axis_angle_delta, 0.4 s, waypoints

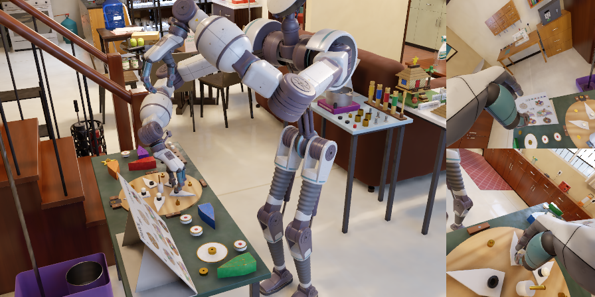R 559 -170 849, 0 -1 -100, -13 99 -1, 9, tips 22 44 153, 30 71 155, 6 75 155. L 693 7 1371, -1 0 -100, -100 0 1, 50, tips 22 -23 153, 30 -93 155, 6 -93 154. Camera 1436 1262 1819, -56 -70 -43, -77 64 -3

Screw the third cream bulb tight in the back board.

right position: -0.1 0.2 0.0; rotation: 0.03 -0.02 -1.00 31.4; gripper: 0.0; thumb: 0.2 1.0 -0.3; index: -0.1 -0.7 -0.2; middle: 0.0 -0.5 -0.2
left position: 0.0 0.0 0.0; rotation: 0.92 0.38 0.05 0.1; gripper: 5.1; thumb: 0.0 0.1 0.1; index: 0.0 -0.1 0.0; middle: 0.0 0.0 0.1
